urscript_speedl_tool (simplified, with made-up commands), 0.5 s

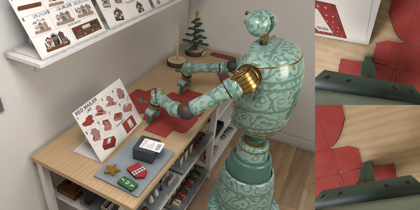R 173 1128 1938, -22 96 14, 53 0 85, 0. L -42 1128 1576, -24 96 13, 51 0 86, 0. Base. Camera 1143, 0 54 84, 100 -1 0

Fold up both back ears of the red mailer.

right: speedl(in_tool([-0.092, -0.003, -0.025, 0.00, -0.01, -0.01]), a=5)
right: rq_move(255)
left: speedl(in_tool([-0.099, 0.004, -0.027, 0.00, 0.00, -0.01]), a=5)
left: rq_move(255)
set_base([-0.001, 0.000, 0.000])
